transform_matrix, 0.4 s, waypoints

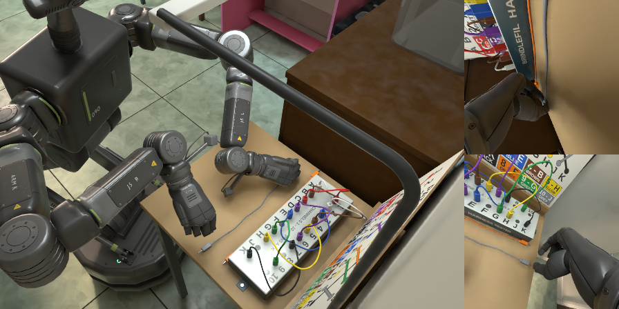R 490 -191 109, 0 0 -100, 85 -53 0, 8, tips 15 30 125, 15 63 125, 6 44 75, -10 40 66, -21 39 59. L 615 119 12, 17 83 -53, -97 24 7, 0, tips 15 -37 125, 15 -61 126, 6 -44 74, -10 -40 66, -21 -39 60. Base. Camera 714 -543 900, -24 57 -79, 92 39 0
right matrix: 0.531 0.847 0.001 0.490 0.847 -0.531 0.000 -0.191 0.001 0.000 -1.000 0.109; gripper: 0.008; thumb: 0.015 0.030 0.125; index: 0.015 0.063 0.125; middle: 0.006 0.044 0.075; ring: -0.010 0.040 0.066; little: -0.021 0.039 0.059
left matrix: -0.186 -0.968 0.166 0.615 -0.503 0.239 0.831 0.119 -0.844 0.071 -0.532 0.012; gripper: 0.000; thumb: 0.015 -0.037 0.125; index: 0.015 -0.061 0.126; middle: 0.006 -0.044 0.074; ring: -0.010 -0.040 0.066; little: -0.021 -0.039 0.060
base: 0.000 0.000 0.000

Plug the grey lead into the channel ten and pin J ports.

right matrix: 0.531 0.847 0.001 0.490 0.847 -0.531 0.000 -0.191 0.000 0.001 -1.000 0.109; little: -0.021 0.039 0.060
left matrix: -0.206 -0.965 0.162 0.613 -0.560 0.252 0.789 0.118 -0.802 0.072 -0.593 0.020; thumb: 0.017 -0.056 0.117; index: 0.019 -0.040 0.118; middle: 0.006 -0.044 0.069; ring: -0.010 -0.040 0.061; little: -0.020 -0.040 0.055
